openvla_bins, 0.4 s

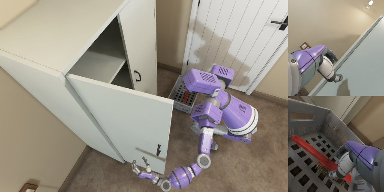R 531 -37 2222, 8 49 87, -98 -14 17, 58, tips 15 10 124, 22 84 126, 4 82 125, -12 81 122. L -31 422 1175, -40 -77 49, 88 -17 44, 50, tips 15 -14 124, 21 -79 125, 4 -80 125, -12 -80 122. Camera 1992, -7 -53 -84

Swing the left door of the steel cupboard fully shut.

122 88 64 128 128 128 177 128 128 128 127 127 128 128 128 128 128 130 128 128 128 128 128 128 128 133 128 128 128 128 128 128 128 128 128 128 128 128
